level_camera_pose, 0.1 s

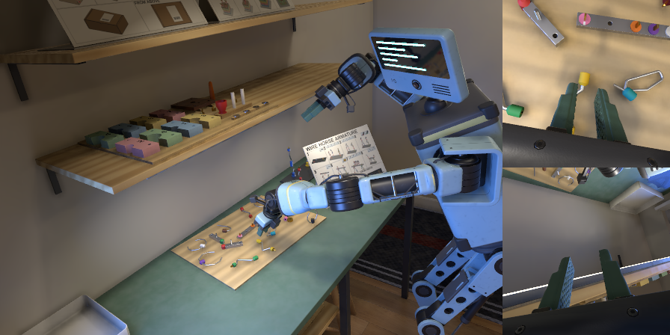R 149 403 1317, -82 57 -11, 11 -3 -99, 32. L -55 839 1284, -34 87 36, 71 -1 70, 22. Base. Camera 916, -5 40 92, 99 12 0
R537601579418557489511497401032 L486710571466587536571499570022 B500500500

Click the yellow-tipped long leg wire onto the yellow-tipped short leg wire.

L485713572466587536571499570036
